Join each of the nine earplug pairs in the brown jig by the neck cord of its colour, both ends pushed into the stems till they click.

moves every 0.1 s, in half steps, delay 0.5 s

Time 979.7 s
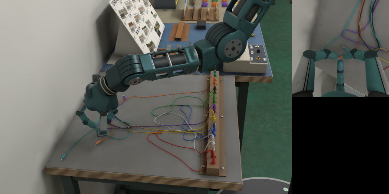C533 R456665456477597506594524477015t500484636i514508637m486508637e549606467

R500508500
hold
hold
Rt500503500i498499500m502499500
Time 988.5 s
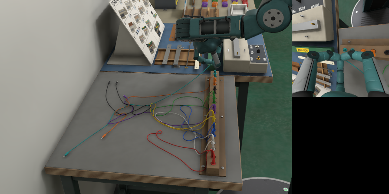C533 R555658534529591529436541435003t500492636i509505636m491505637e586593482

R500512498
R500514498
R498516498
R493514497
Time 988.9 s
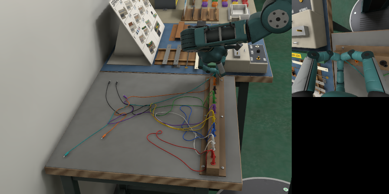C533 R558664530529591529436541435003t500492636i509505636m491505637e587593481

R491506497
R489506494
R487504492
R484504490
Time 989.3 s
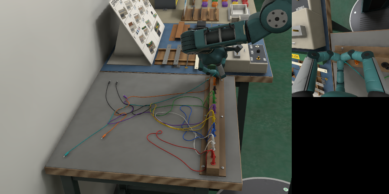C533 R558666530529591529436541435002t500492636i508505635m491505636e586593481

R482502489
R482502489
hold
R482502489500498500500
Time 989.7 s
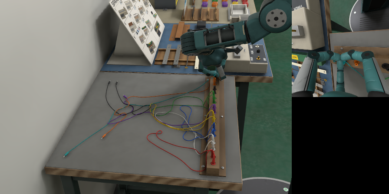C533 R558667530529591529436541435002t500492636i508505636m491505636e586593482

hold
hold
R487498494
R491494497
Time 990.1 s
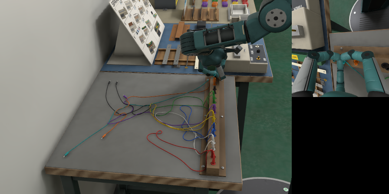C533 R558667530529591529435541436002t500492637i508505636m492505636e585593482

R494488499
R494482501
hold
R494496499
R500506498
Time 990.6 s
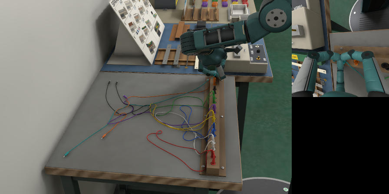C533 R558666530529591529436541435002t500492637i509505636m492505637e586593482

R502512500
R502514500
R500516500
R500518498
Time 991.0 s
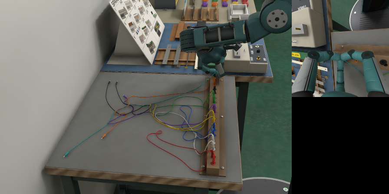C533 R557664530529591529436541435002t500492636i509505636m492505637e587593481

R497518496
R495514495
R492508491
R490506489
